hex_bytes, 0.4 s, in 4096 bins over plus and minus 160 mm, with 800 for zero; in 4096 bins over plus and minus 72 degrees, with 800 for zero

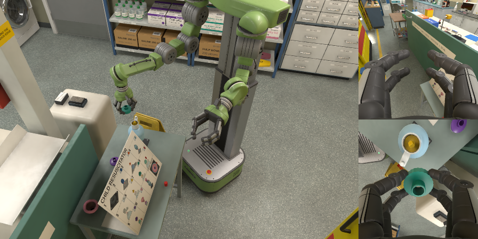R -286 1119 1097, 0 100 1, -86 0 -51, 33, tips 19 -25 146, 18 24 146, -18 25 146, -18 -24 146. L 78 820 658, -60 27 -75, -78 0 62, 29, tips 19 23 146, 18 -22 146, -18 -23 146, -18 23 147. Base. Camera 1392, 0 74 67, 100 0 0

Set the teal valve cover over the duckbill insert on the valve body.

A8877A8B07FE8026F2DAC8008008008008008008008008008008008007FE7FA802800800800C3B800800800800800800800800800800800800800800800
